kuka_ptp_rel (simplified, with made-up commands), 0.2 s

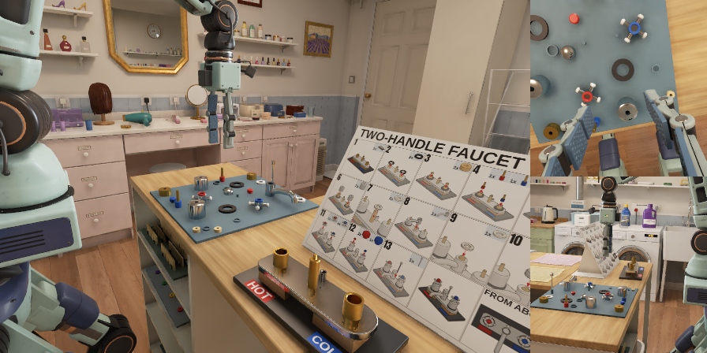R joints 13 9 16 110 -3 61 1, 441 14 210, 0 0 -100, 7 -100 0, 63. Torso joints 324. Base. Camera 90 -685 362, 55 77 -31, 82 -57 3

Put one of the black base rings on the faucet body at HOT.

PTP_REL {A1 0.20, A2 4.44, A3 -0.67, A4 2.00, A5 -1.21, A6 -6.30, A7 -1.41}
